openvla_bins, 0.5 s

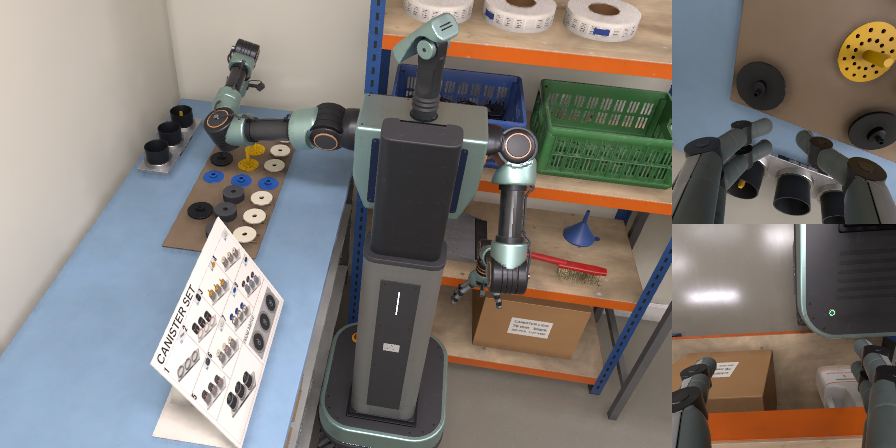R 464 258 2071, -3 75 66, -99 -14 10, 126, tips 0 -75 146, 12 74 147, -12 74 147. L -346 -375 2096, -30 66 69, 13 75 -65, 22, tips 0 20 146, 12 -19 146, -12 -19 146. Base. Camera 2070, 3 -75 -66

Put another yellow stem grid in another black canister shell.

128 128 128 128 128 128 255 128 128 128 128 128 128 128 128 128 165 154 108 116 100 68 44 128 128 128 128 128 128 128 128 128 128 128 128
